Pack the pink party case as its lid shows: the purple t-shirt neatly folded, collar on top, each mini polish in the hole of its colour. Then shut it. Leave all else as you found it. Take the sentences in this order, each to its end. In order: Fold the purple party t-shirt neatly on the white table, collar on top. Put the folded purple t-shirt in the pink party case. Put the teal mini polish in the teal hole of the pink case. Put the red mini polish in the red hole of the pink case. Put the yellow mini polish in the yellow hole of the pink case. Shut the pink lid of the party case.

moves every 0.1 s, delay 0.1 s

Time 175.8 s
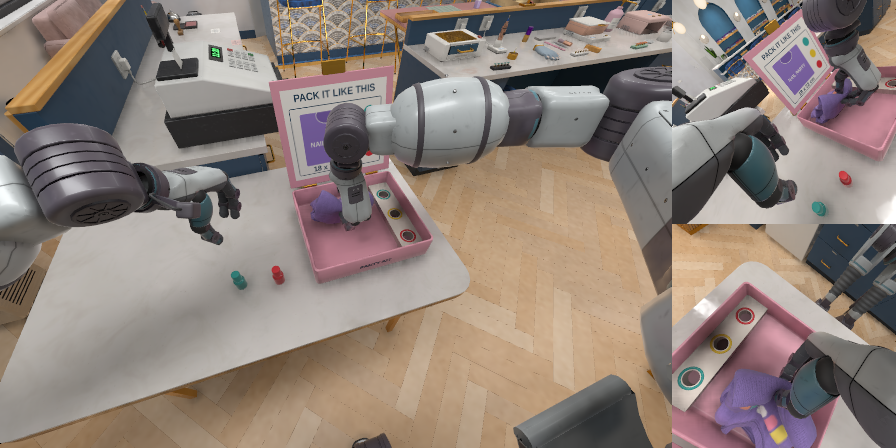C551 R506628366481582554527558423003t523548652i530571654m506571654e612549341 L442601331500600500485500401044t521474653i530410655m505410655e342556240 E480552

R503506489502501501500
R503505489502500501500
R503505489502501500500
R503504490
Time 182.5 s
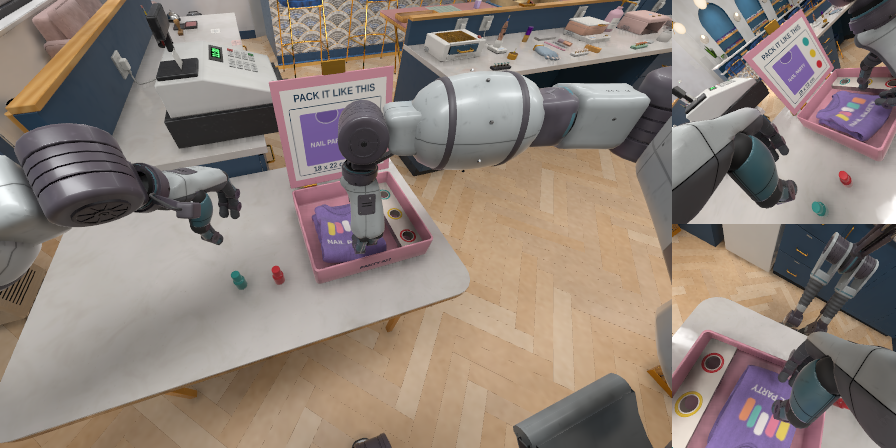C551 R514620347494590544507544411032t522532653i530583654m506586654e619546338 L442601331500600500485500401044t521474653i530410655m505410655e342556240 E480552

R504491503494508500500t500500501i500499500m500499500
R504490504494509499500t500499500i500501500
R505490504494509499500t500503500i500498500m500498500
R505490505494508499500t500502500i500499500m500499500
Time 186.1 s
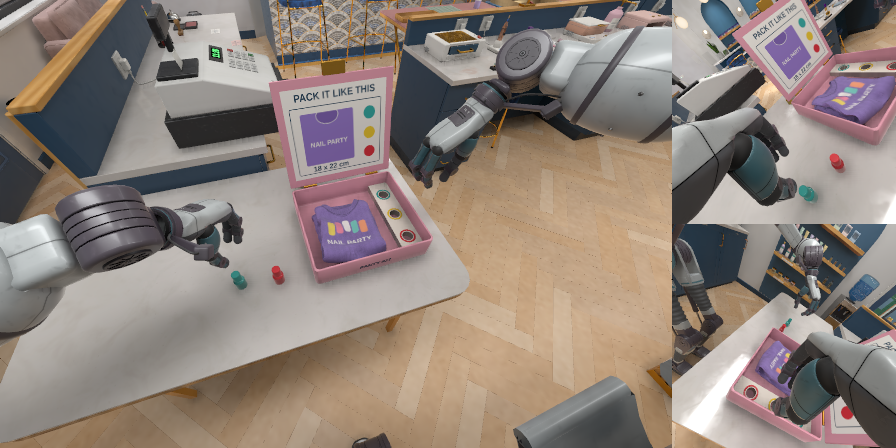C551 R560601369500600500403500477025t521535654i530581655m506581654e658539296 L440617326500600500488500401039t521472653i529412654m505412655e342564233 E480552

R524500508501518500500 L499509498i501500500e500500499
R523500508501518500500 L499509497500499500500
R523500508501518500500 L499508497
R523499508500517500500 L499508497
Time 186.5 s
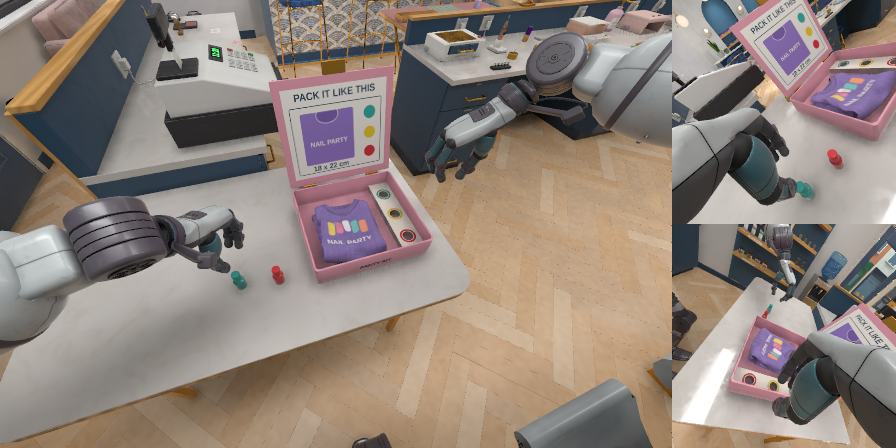C551 R570600372500600500400500503025t521535654i530581655m506581654e663537287 L440620325500600500489500401039t521472654i530412655m505412655e342564232 E480552

R522500508500517500500 L499508498t500499500m500501500
R522500508500517500500 L499509498i500501500
R521500507501516500500 L499508498500499500500
R521500507501516500500 L499508497
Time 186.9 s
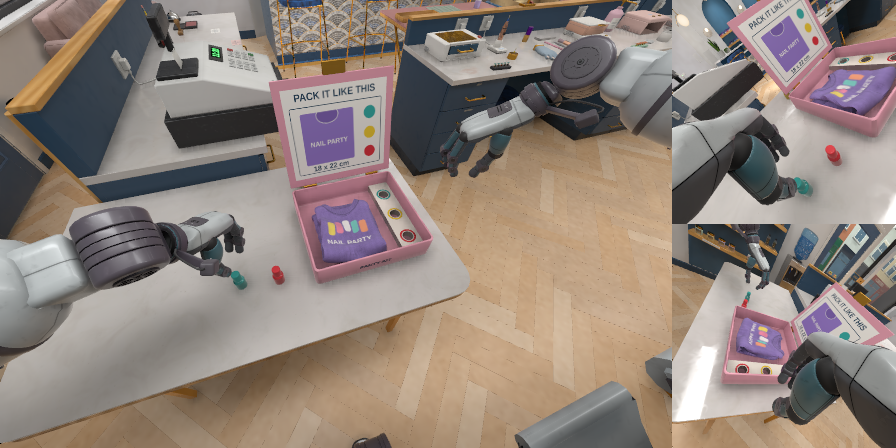C551 R579600375500600500403500526025t521535654i530581655m506581654e666535279 L440624324500600500490500401038t521471654i530413654m506413655e342566231 E480552

R520500507501515500500 L499507497
R519500507500514500500e505499487 L499507498
R518500506500514500500e504502488 L499507498
R517500507500513499500 L500507498
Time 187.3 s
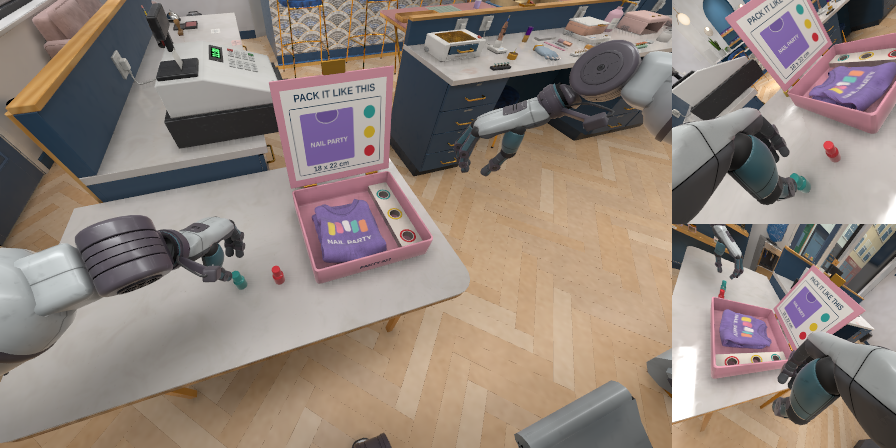C551 R586600378499600500411500546025t521535654i530581655m506581654e668535273 L439627323500600500490500400037t521471654i530413654m506413655e342567230 E480552

R516501506501512499500 L500506498m500501500
R515500505501511500500 L500505499500499500500
R514500504500511500500 L499505499t500499500
R512499504500509500500 L499504498
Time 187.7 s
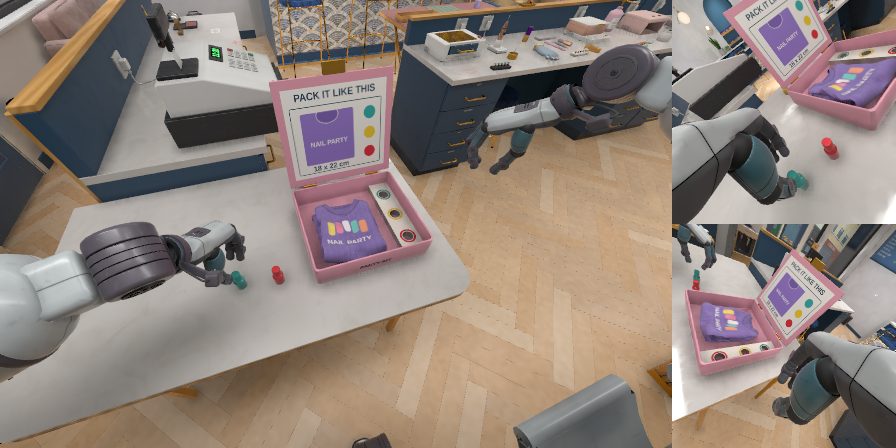C551 R593601380500600500420500560025t521535654i530581655m506581654e669534269 L439629322500600500491500400037t521471654i530413654m506414655e342569229 E480552

R509500504500507500500 L499503499
R505500502
hold
hold
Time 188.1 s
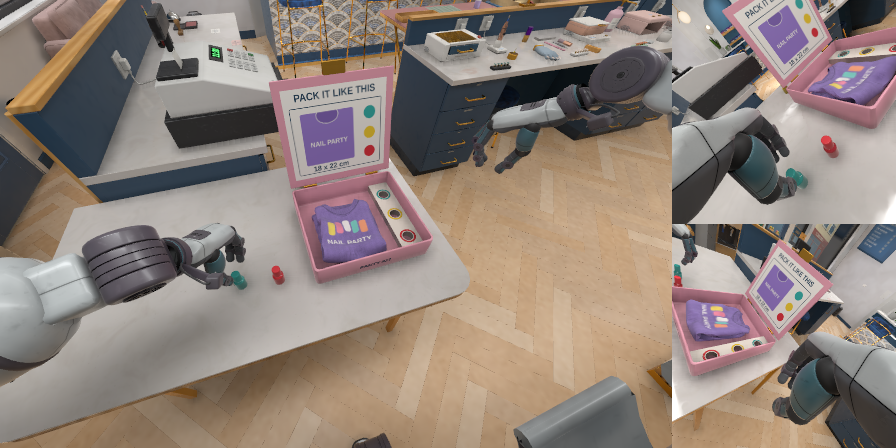C551 R595600381500600500424500564025t521535654i530581655m506581654e669534268 L439630322500600500491500400036t521470654i530413654m506414655e342569229 E480552

L500502500i500501500
L500505500t500499500m500501500
L500508499
L500508499i500501500
L500508500t500499500i500501500m500501500
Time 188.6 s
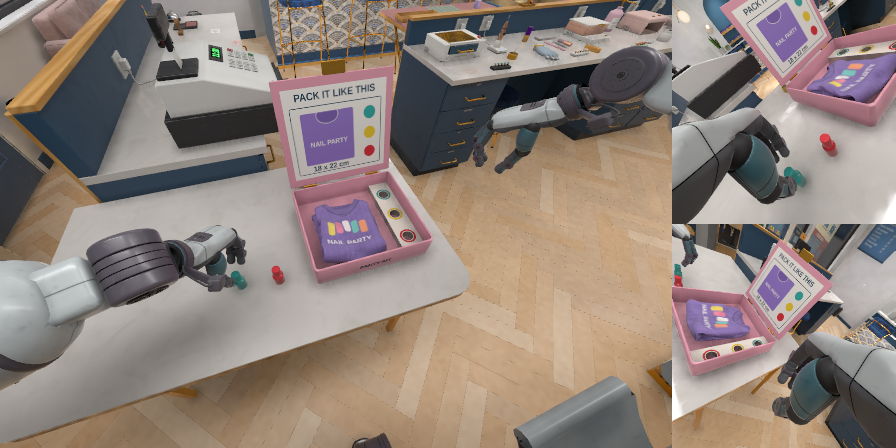C551 R595600381500600500423500564025t521535654i530581655m506581654e669534268 L439632322500600500491500400035t522470654i530414654m506415654e342570228 E480552

L500509500t500498500m500501500
L500510500t500496499i500501500
L500510500t500499500m500501500
L500509500i500501500e501501501
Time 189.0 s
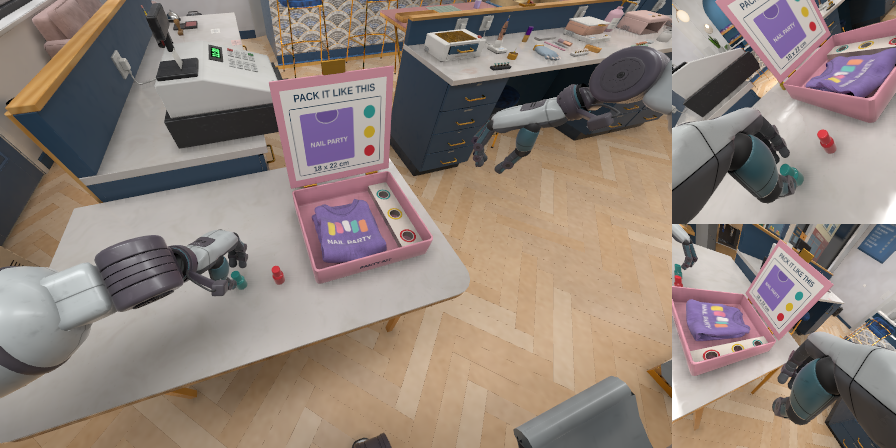C551 R595600381500600500423500564025t521535654i530581655m506581654e669534268 L439636322500600500491500400031t522467653i530415654m506416654e343572228 E480552

L500509499t499500500i500501500m500501500
L500508500i500501500
L500507500t500499500
hold
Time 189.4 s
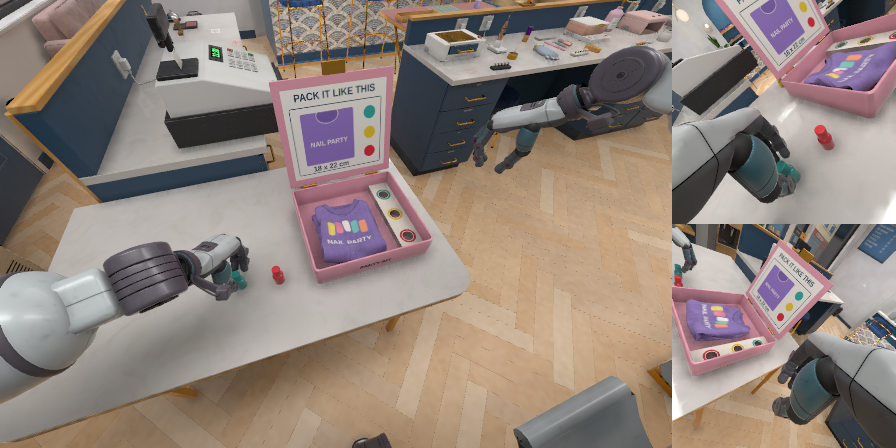C551 R595600381500600500423500564025t521535654i530581655m506581654e669534268 L439640322500600500491500400030t521467653i530416654m506416654e343573228 E480552

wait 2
Lt500496500i500503500m500503500
Lt500495500i500504500m500505500
Lt500495500i500504500m500505500
Lt500495500i500504500m500505500
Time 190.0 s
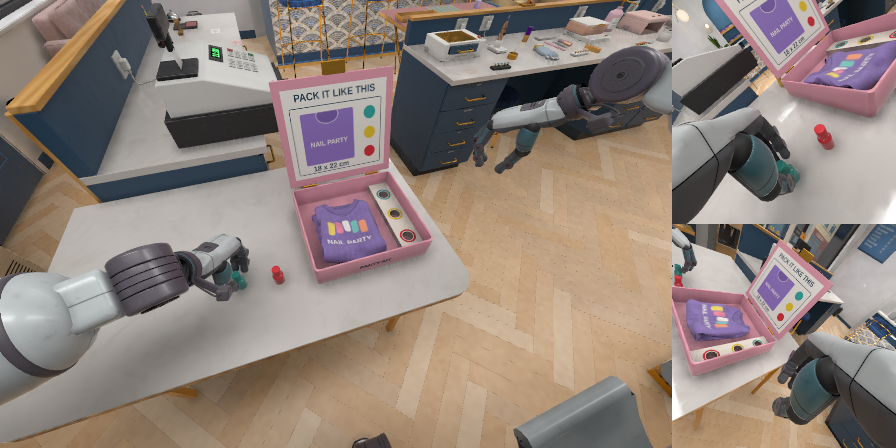C551 R595600381500600500423500564025t521535654i530581655m506581654e669534268 L439640322500600500491500400023t521463653i530419654m506420654e343573228 E480552

Lt500495500i500504500m500505500
Lt500495500i500504500m500505500
Lt500495500i500505500m500505500
Lt500500499i500505500m500500499
